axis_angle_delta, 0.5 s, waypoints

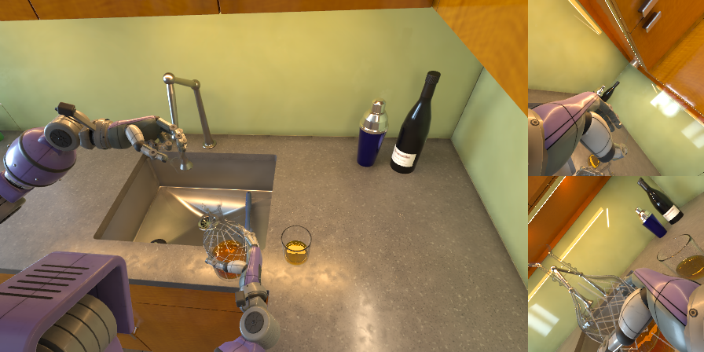R 346 -299 1031, 52 85 -9, 86 -52 1, 96, tips 12 -9 123, 20 104 124, 3 100 126, -13 102 122. L 394 -218 1298, -51 -82 -26, -85 53 0, 29, tips 15 -23 124, 23 -65 125, 5 -68 125, -10 -43 56. Camera -63 -486 1690, 70 12 -70, 11 -99 -6

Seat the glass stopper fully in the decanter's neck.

right position: 0.0 0.1 -1.9; rotation: -0.72 0.65 0.24 0.4; gripper: 8.1; thumb: 0.2 3.5 0.0; index: 0.0 -3.1 0.4; middle: 0.2 -2.1 -0.1; ring: 0.1 -1.0 0.2
left position: -5.0 -7.5 -1.6; rotation: -0.75 0.63 -0.17 0.2; gripper: 1.4; thumb: 0.2 -2.0 -0.5; index: -0.1 0.8 -0.2; middle: 0.0 1.0 -0.3; ring: 0.0 0.0 0.0
